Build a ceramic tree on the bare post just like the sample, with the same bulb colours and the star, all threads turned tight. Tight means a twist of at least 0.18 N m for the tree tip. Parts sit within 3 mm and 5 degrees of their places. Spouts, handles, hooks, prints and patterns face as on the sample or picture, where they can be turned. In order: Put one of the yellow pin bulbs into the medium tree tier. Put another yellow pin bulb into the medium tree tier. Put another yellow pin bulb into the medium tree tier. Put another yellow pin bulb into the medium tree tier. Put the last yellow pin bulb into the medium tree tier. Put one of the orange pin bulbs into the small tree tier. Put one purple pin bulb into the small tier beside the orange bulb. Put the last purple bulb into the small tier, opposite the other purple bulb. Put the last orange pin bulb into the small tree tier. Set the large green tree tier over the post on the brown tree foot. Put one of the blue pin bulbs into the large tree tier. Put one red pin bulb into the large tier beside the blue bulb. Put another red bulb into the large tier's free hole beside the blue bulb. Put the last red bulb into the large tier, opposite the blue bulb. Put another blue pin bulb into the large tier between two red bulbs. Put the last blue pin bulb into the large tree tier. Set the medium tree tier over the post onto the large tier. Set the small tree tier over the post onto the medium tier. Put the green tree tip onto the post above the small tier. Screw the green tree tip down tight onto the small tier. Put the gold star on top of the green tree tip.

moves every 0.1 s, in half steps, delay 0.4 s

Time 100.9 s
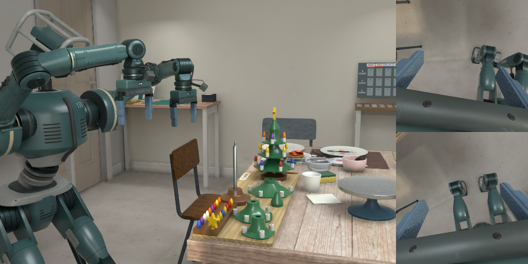C509 R451546593501600500441501419110e387504555 L486563677500600501440501420110e450518742

hold
R500496500 L500494500
R500482500e500482500 L500482500e500482500
R500464500e500464500 L500466500e500466500
R500452500e500456500 L500454500e500456500
R500448500e500456503 L500448500e499452499
R500454500e500456503 L500454500e499454499
R500460500e500458500 L500460500e500460500
R500462500e501460499 L500462500e501462501
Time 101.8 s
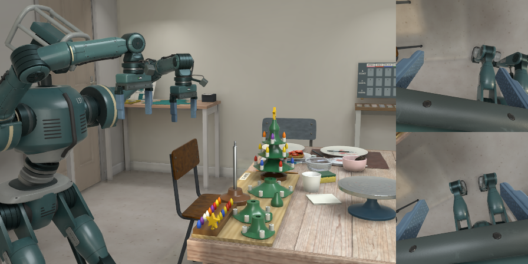C509 R451540593501600500441501419110e387500555 L486557677500600501440501420110e450514742

R500470500e501462496 L500470500e501464501
R500486500e500476497 L500484500e501478501
R500498500
hold
L500500500
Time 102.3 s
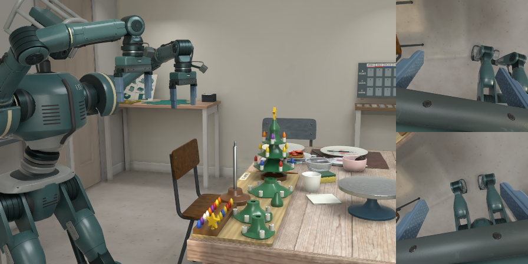C509 R451528593501600500441501419110e387488556 L486545677500600501440501420110e450502742

hold
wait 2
L500500503499498501500
L500502506497496500500
L499504507496494502500
L499506510495492503500e495514512
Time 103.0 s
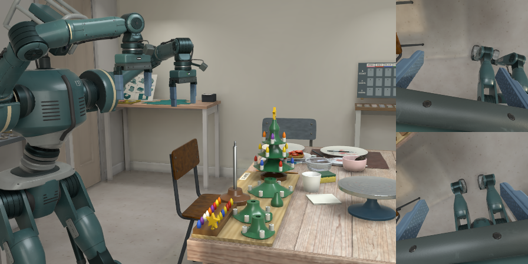C509 R451527593501600500441501419110e387485555 L486544677500600501440501420110e450499742

L501506511493490505500e492516515
L499508510492490503500e495526514
L498512509490490505500e497534516
L497514506489488506500e499540516
L496516502488488508500e501542514
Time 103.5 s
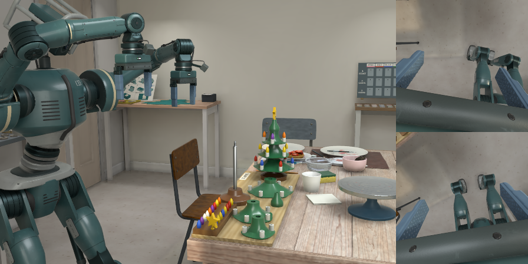C509 R451527593501600500441501419110e387485555 L486545679498600497445496417110e450502745

L494518497489490509500e503544511
L494520492488492511500e509546505
L495520485488492511500e514552502
L492520476488494511500e520554496
L491518468489498509500e523550489
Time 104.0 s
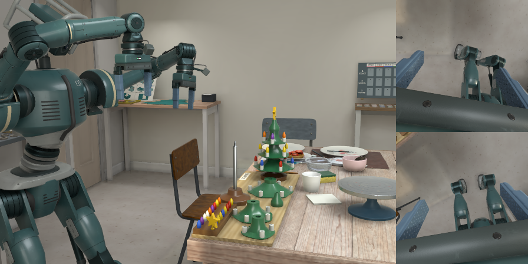C509 R451527593501600500441501419110e387485555 L485549681493599486455484412110e449512749

L489514461491500510500e527546481
L486510455492502509500e533544476
Re500496500 L486508450493506507500e535536470
L486504447496508507500e540528464
L484498443499510504500e544520456
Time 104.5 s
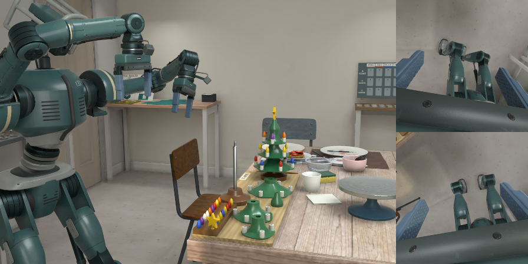C509 R451527593501600500441501419110e387485555 L483554674485596475461471413110e453526749

L481496443501510501500e542508457
L480492444503510500500e541500451
L480486447505510497500e540492450
L480486453508510494500e536482451
L481486459509510492500e531476453
